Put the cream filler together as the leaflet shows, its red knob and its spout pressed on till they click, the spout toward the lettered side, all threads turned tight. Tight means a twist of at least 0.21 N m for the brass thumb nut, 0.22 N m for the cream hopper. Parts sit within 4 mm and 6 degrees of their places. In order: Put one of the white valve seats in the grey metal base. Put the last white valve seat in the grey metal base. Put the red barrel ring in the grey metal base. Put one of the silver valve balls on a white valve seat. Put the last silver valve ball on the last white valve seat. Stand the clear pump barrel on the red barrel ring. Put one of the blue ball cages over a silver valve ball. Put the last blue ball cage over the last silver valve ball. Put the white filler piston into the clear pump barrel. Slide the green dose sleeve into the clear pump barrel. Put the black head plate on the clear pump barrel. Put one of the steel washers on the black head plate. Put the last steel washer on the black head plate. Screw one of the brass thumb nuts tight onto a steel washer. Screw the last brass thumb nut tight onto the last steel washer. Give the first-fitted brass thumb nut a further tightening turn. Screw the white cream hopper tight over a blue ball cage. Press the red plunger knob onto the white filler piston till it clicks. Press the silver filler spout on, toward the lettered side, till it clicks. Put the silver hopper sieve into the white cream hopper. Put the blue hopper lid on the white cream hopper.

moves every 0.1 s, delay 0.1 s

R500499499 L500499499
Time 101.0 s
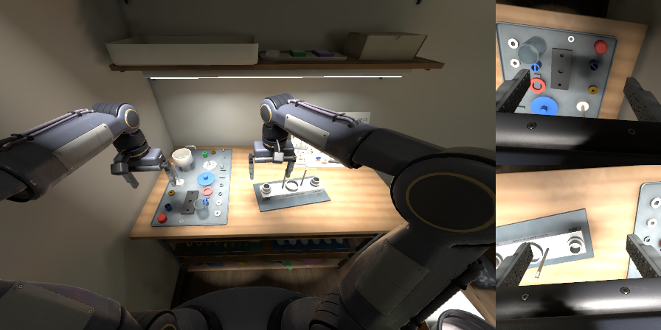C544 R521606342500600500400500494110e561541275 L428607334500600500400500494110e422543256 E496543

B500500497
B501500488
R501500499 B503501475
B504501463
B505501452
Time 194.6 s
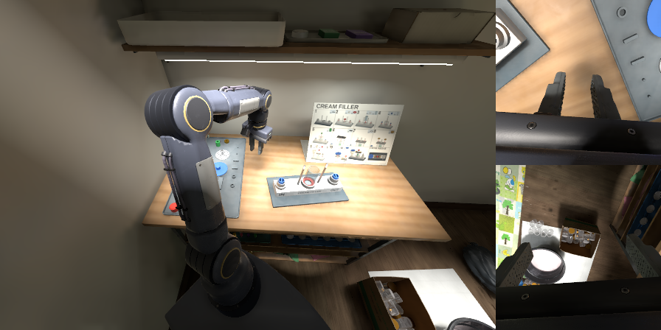C548 R625608232500600500468500595110e570543177 L506625377500600500418500558029e469544312 E543547

L445496496500499500500
L444495498500499500500
L445496499500498500500
L444496501
L444497503
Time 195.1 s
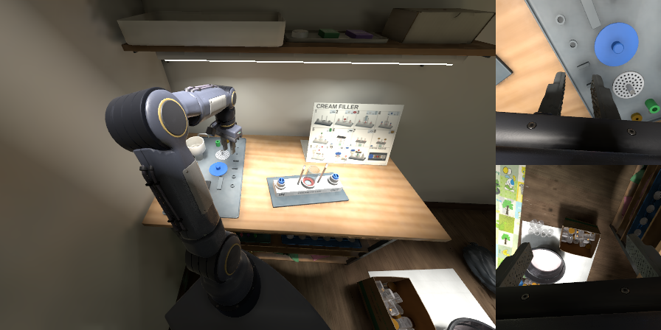C548 R625608232500600500468500595110e570542177 L477623377500600500417500556029e462542304 E543547

L444497503500499500500
L444498503
L445498504
L446499505
L448500505
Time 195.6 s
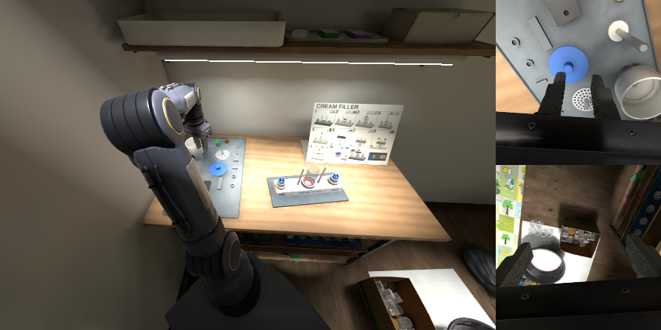C548 R625608232500600500468500595110e570543177 L449622379501600500416501555029e461543305 E543547

L454502504
L466503503
L479504501
L490502500
hold
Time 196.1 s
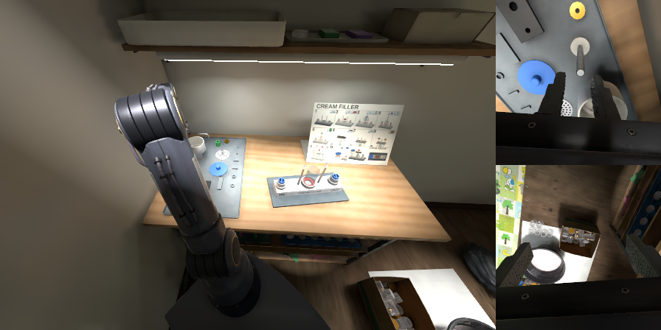C548 R625608232500600500468500595110e570543177 L433624381500600500416501555029e461545311 E543547

hold
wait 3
L501500499
hold
L501499499
hold
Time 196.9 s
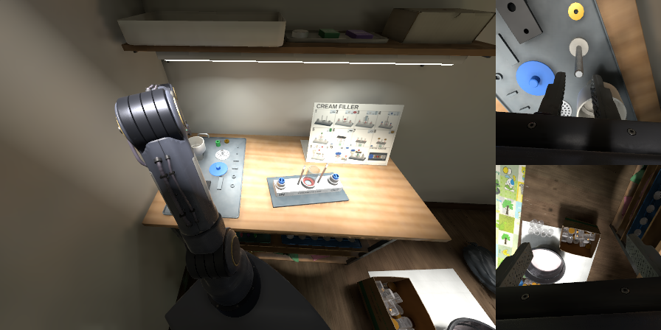C548 R625608232500600500468500595110e570543177 L433624381500600500416500555029e461545311 E543547

hold
L500506499
L500514499
L500523499
L499526499
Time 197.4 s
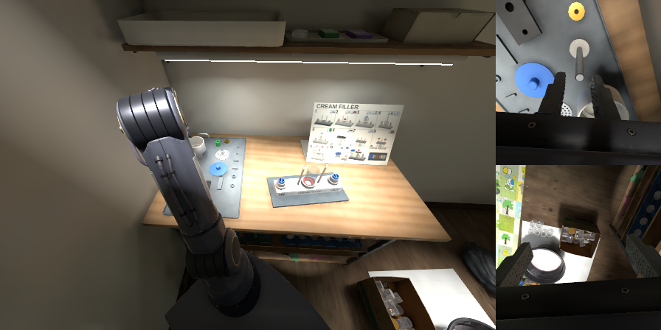C548 R625608232500600500468500595110e570543177 L434629381500600500416500555029e461546312 E543547

L499527499
L500524499
L500518499
L500512499
L500505500
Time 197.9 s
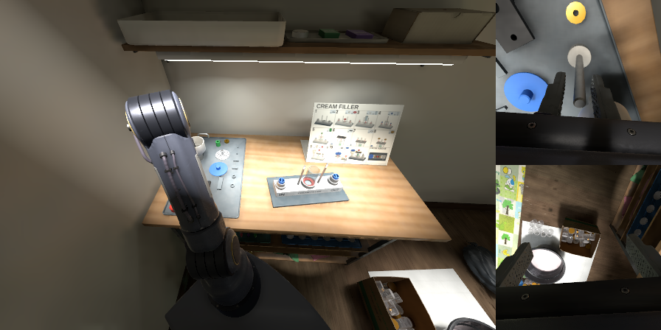C548 R625608232500600500468500595110e570543177 L433641381500600500416500555029e461548316 E543547

hold
L500499499
L500499499500500500480
hold
hold
hold
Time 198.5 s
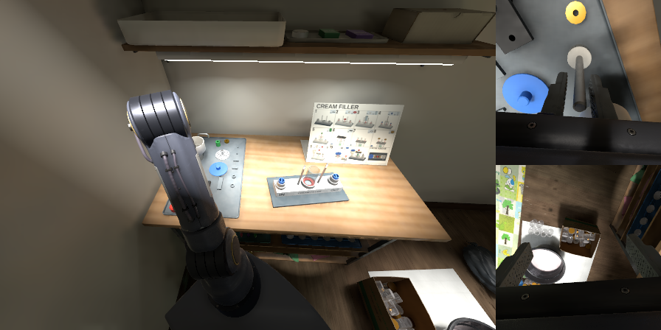C548 R625608232500600500468500595110e570543177 L434641381500600500416500555012e461548317 E543547

hold
L500499499501500500497
L499499499501500500497
L500499499500500500497
L500499499500500500497
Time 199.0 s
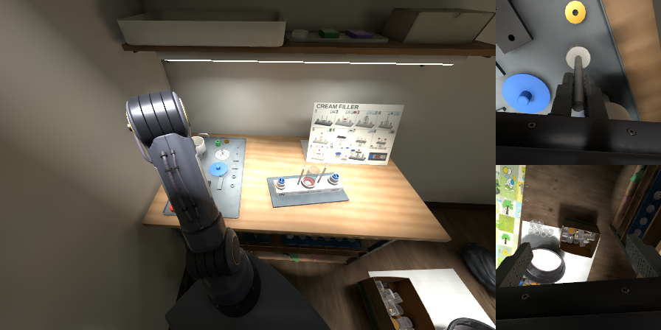C548 R625608232500600500468500595110e570542177 L433641381500600500416500555011e461548316 E543547

L500499499500500500497
L500499499500500500497
L500499499500500500497
L500499499500500500497
L500497499
L501490499
L505482498
L517478495
